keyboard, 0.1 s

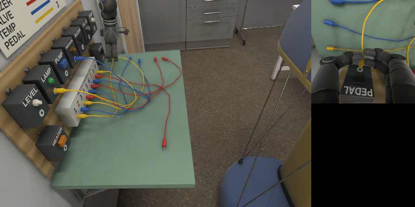R -269 519 938, -14 99 0, 8 1 -100, 0, tips 0 -12 160, 15 9 159, -15 13 161. Base. Camera 1410, -6 67 74, 100 9 0

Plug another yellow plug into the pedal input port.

> a5 x1
